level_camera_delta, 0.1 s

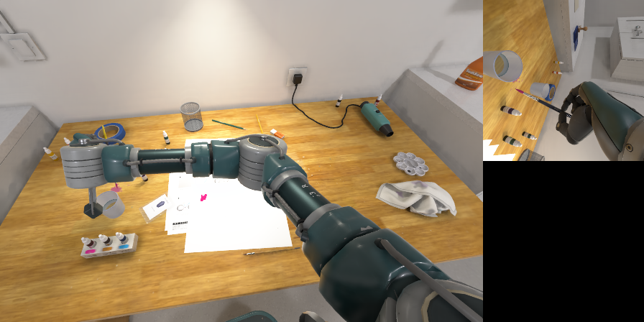R -361 428 388, 9 63 77, -99 1 11, 0, tips 18 36 106, 19 53 108, 7 44 64, -11 42 58, -22 41 52. Base. Head -17 50. Camera 613, 0 77 64, 100 0 0

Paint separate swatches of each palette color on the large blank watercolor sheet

R474500494505499500501t500504498i501497498m500500500r500500500l500500500 B500500500
